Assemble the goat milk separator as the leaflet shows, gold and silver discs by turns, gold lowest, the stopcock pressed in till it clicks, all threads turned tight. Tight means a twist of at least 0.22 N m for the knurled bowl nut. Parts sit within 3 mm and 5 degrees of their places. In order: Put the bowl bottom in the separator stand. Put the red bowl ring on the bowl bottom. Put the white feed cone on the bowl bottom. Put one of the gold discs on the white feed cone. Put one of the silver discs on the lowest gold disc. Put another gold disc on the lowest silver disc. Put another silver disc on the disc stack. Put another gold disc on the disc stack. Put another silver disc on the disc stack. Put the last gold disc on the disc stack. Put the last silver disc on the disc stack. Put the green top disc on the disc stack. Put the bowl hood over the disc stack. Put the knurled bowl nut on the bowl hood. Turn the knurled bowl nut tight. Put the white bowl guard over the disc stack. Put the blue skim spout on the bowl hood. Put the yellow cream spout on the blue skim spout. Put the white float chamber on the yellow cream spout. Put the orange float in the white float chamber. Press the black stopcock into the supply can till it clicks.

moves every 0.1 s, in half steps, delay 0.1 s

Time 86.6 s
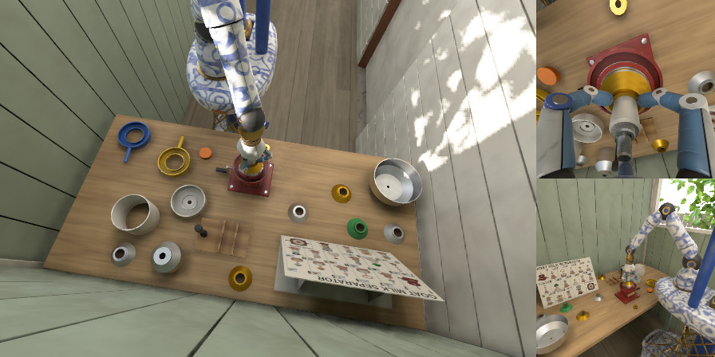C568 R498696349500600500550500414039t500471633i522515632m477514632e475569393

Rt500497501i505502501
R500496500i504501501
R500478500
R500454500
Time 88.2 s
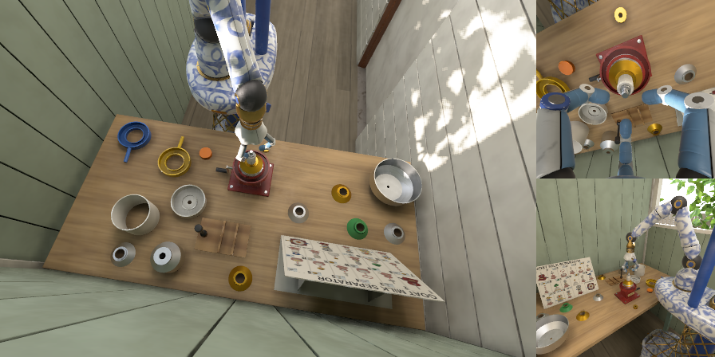C568 R497674347500600500550500413048t500468634i528517633m472516633e470560404

B525489500
B532486500
B537484500
B541482499
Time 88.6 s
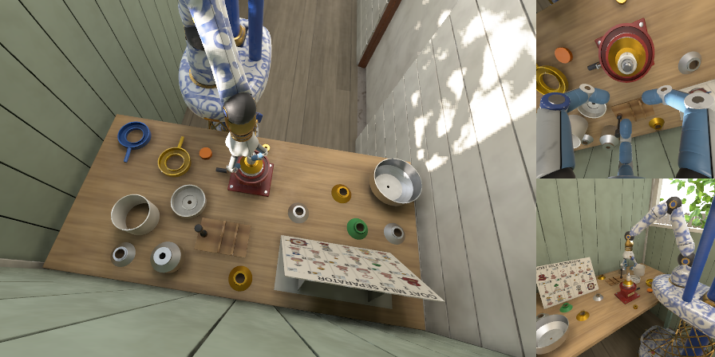C568 R489674335500600500550500413048t500468634i528517633m472516633e463560392

B543481499
B544480500
B543481500
B540482500
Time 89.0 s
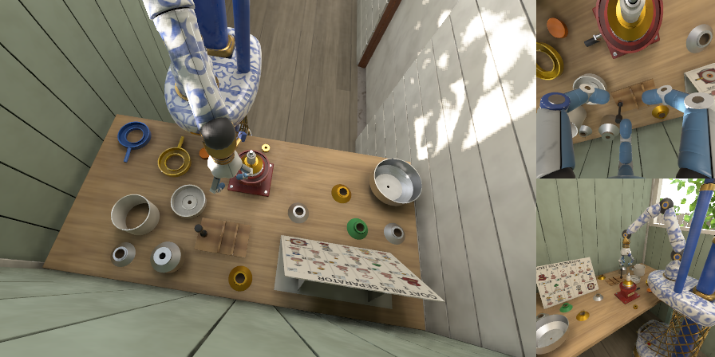C568 R478674319500600500550500413048t500468634i528517633m472516633e451560376

B536484499
B531486499
B525489500
B517493500
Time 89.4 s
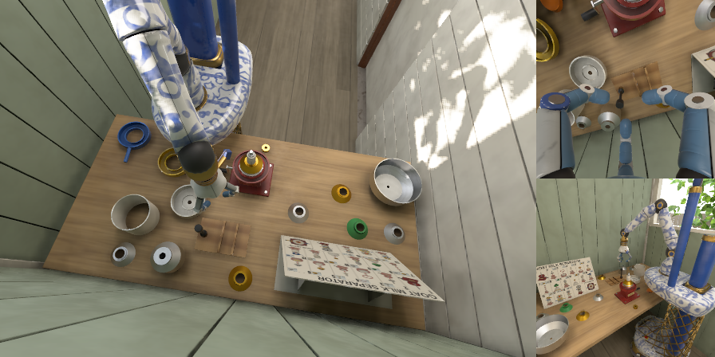C568 R469674306500600500550500413048t500468634i528517633m472516633e443560364

B509496500
hold
hold
hold
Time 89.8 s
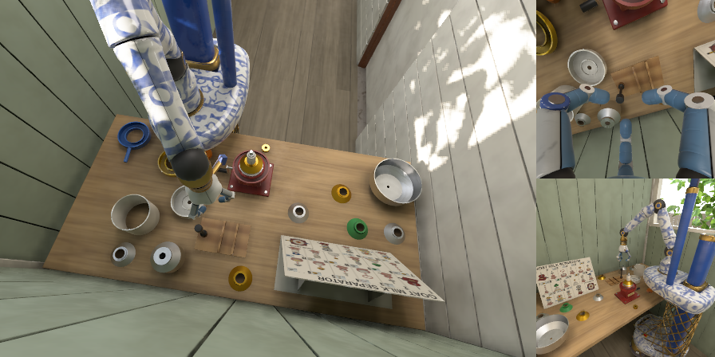C568 R468674304500600500550500413048t500468634i528517633m472516633e442560362

R496502498
R478508491500502500500
R455514482500504500500
R433522473500506500500
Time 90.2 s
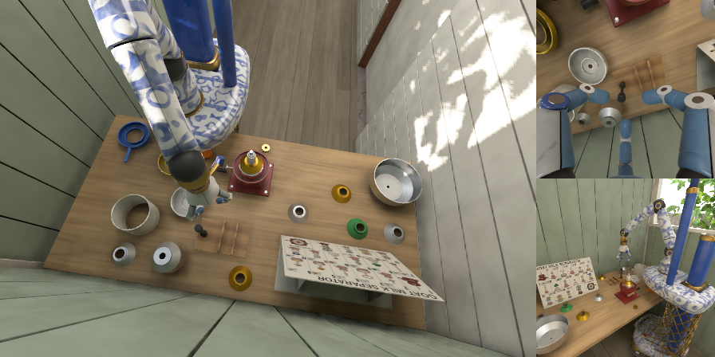C568 R463676303500600500549500413048t500468634i528517633m472516633e440561360

R416528468500508500500
R408532464500508500500
R406534463500508500500
R406532463498508500500
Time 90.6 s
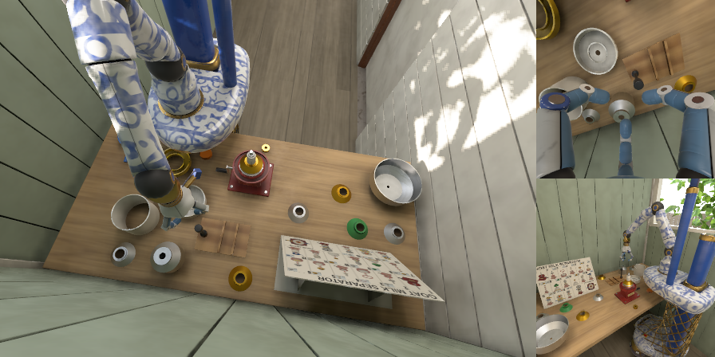C568 R445682295501600501544500410048t500468634i528517633m472516633e434564354

R404532465498510502500
R406532465500510502500
R406532463500508500500
R406532463498508500500
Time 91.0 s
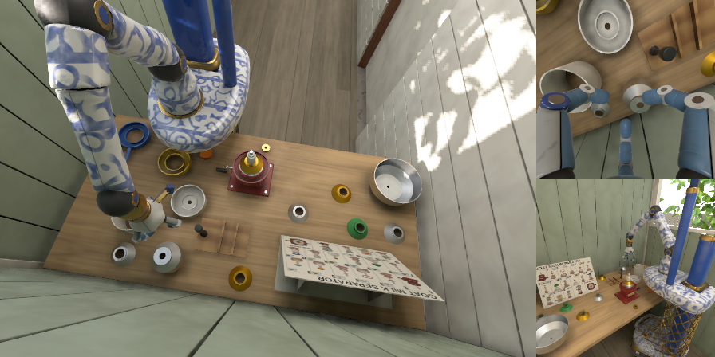C568 R425689288501600501538501407048t500468634i528517633m472516633e425571346

R406532465498508502500
R408534464498508502500
R408538464498508500500
R412544464498510500500
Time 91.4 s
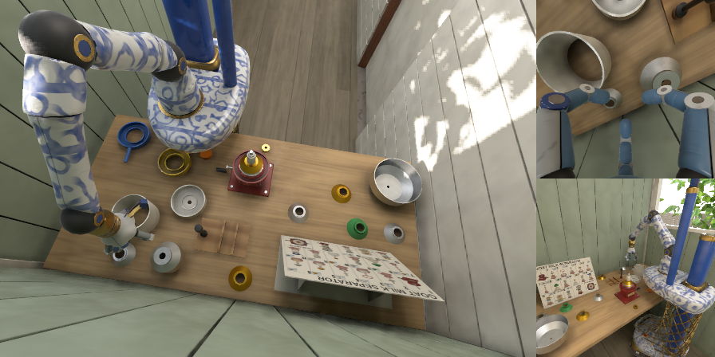C568 R405697280500600501532500405048t500468634i528517633m472516633e416579339

R416552466498510500500
R426566470498508502500
R437578475498508502500
R453584482498508502500
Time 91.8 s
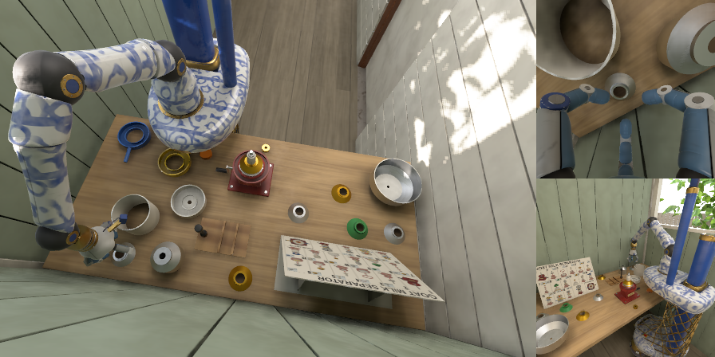C568 R389710274500600501526501403048t500468634i528517633m472516633e407593332

R469584487498506500500
R486570493498504500500
R496550496
R502524500
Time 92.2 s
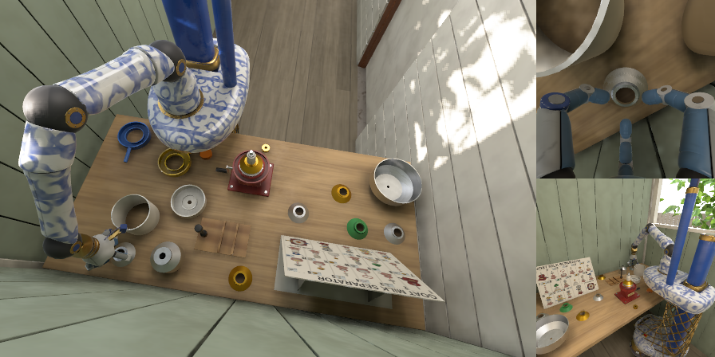C568 R384725272500600500523500403048t500468634i528517633m472516633e403605327

R502508500
hold
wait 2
R498508500
R496516498
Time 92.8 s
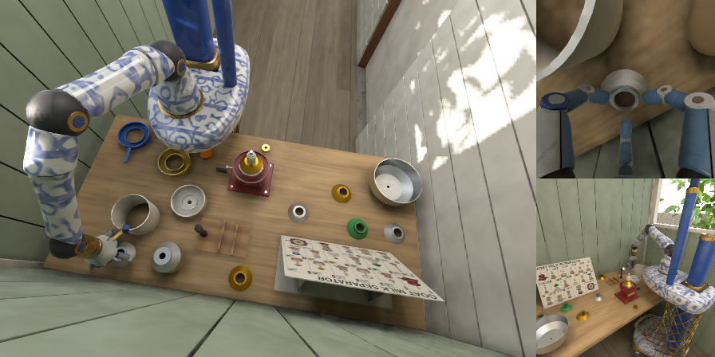C568 R385726272500600500523500403048t500468634i528517633m472516633e403606327

R498518498
R500516500
R500510502
R500504500
